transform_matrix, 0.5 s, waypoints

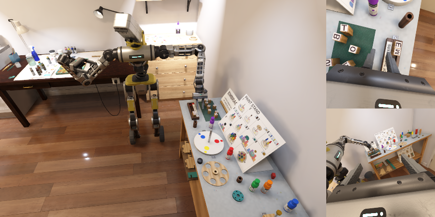R 317 -305 414, 31 93 -19, 95 -32 -3, 110. L 423 470 67, 52 -1 -86, -1 -100 0, 31. Base. Camera 1468 98 983, -76 6 -65, 9 100 -2
right matrix: 0.089 0.946 0.311 0.317 0.165 -0.322 0.932 -0.305 0.982 -0.032 -0.185 0.414; gripper: 0.110
left matrix: 0.855 -0.008 0.518 0.423 -0.006 -1.000 -0.006 0.470 0.518 0.002 -0.855 0.067; gripper: 0.031
base: 0.000 0.000 0.000

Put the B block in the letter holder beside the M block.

right matrix: 0.090 0.946 0.311 0.317 0.165 -0.322 0.932 -0.305 0.982 -0.032 -0.185 0.414
left matrix: 0.852 -0.048 0.522 0.448 -0.040 -0.999 -0.028 0.600 0.522 0.003 -0.853 0.067
